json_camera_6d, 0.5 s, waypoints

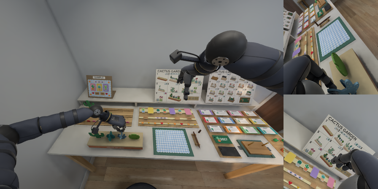R 183 -27 427, 0 75 66, 8 -66 75, 96, tips 15 -12 123, 21 106 124, 4 106 125, -13 107 122, -28 104 102. L -135 241 631, 5 76 65, -100 7 0, 0, tips 15 -38 124, 16 -53 125, 7 -45 65, -10 -41 58, -21 -41 52. Base. Head 5 41. Camera 728, 0 -75 -66
{"right": {"position": [0.183, -0.027, 0.427], "rotation": [-0.997, -0.053, 0.059, 0.079, -0.656, 0.750], "gripper": 0.096, "thumb": [0.015, -0.012, 0.123], "index": [0.021, 0.106, 0.124], "middle": [0.004, 0.106, 0.125], "ring": [-0.013, 0.107, 0.122], "little": [-0.028, 0.104, 0.102]}, "left": {"position": [-0.135, 0.241, 0.631], "rotation": [0.050, 0.648, -0.760, -0.997, 0.072, -0.004], "gripper": 0.000, "thumb": [0.015, -0.038, 0.124], "index": [0.016, -0.053, 0.125], "middle": [0.007, -0.045, 0.065], "ring": [-0.010, -0.041, 0.058], "little": [-0.021, -0.041, 0.052]}, "base": [0.000, 0.000, 0.000], "head": [0.080, 0.719]}

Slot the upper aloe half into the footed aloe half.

{"right": {"position": [0.183, -0.027, 0.427], "rotation": [-0.997, -0.052, 0.060, 0.079, -0.656, 0.750], "gripper": 0.096, "thumb": [0.015, -0.012, 0.123], "index": [0.021, 0.106, 0.124], "middle": [0.004, 0.106, 0.125], "ring": [-0.013, 0.107, 0.122], "little": [-0.028, 0.104, 0.102]}, "left": {"position": [-0.135, 0.261, 0.648], "rotation": [0.050, 0.647, -0.760, -0.997, 0.072, -0.004], "gripper": 0.000, "thumb": [0.015, -0.044, 0.122], "index": [0.018, -0.046, 0.124], "middle": [0.007, -0.045, 0.065], "ring": [-0.010, -0.042, 0.057], "little": [-0.021, -0.041, 0.052]}, "base": [0.000, 0.000, -0.001], "head": [0.082, 0.721]}
